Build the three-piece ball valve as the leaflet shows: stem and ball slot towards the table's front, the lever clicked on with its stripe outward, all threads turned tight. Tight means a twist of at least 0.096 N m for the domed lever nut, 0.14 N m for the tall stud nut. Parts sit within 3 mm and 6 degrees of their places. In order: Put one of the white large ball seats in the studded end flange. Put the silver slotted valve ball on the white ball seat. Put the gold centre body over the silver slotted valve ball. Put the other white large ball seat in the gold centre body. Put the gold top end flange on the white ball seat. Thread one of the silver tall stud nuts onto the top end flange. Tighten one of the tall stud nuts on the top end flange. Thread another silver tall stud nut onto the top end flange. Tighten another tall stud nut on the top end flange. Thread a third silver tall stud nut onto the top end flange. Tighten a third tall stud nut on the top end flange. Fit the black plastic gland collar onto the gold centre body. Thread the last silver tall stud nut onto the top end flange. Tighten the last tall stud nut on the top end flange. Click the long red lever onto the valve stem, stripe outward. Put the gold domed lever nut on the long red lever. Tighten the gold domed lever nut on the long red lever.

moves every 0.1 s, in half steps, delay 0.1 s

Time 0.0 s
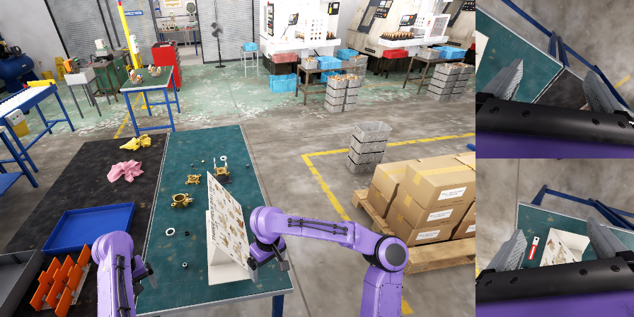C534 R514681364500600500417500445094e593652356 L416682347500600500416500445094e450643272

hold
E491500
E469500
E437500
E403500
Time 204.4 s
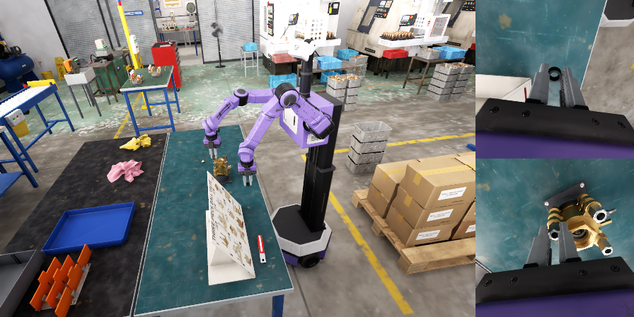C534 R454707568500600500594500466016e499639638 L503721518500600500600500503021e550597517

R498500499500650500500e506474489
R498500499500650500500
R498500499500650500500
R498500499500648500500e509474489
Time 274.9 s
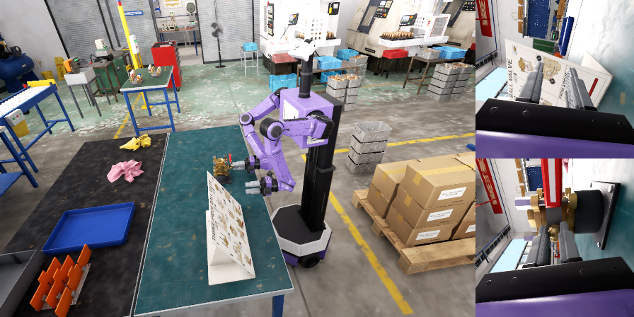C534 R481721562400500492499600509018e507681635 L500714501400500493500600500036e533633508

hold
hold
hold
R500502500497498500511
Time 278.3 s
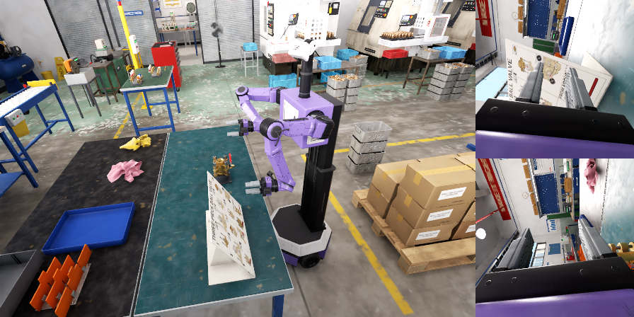C534 R474677602400500492499600505071e502650682 L500714501400500493500600500036e533633508

done
